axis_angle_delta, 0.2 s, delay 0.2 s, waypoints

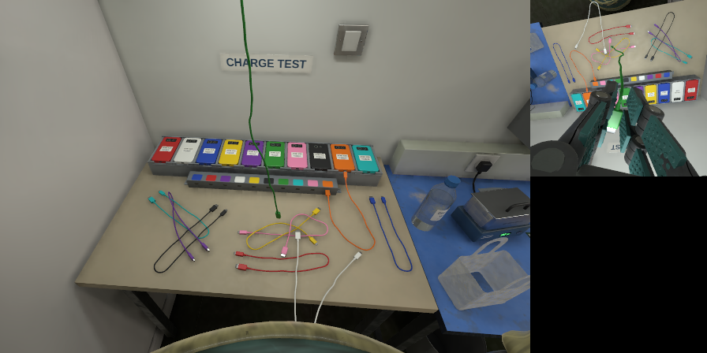R 536 -71 1473, 11 -11 -99, 66 76 -1, 14. Base. Camera 129 -16 1495, 70 -14 -70, -19 -98 0

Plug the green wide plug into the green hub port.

position: 0.0 8.6 -14.8; rotation: 0.92 0.32 0.21 0.5; gripper: 0.0
base: 0.0 0.0 0.0
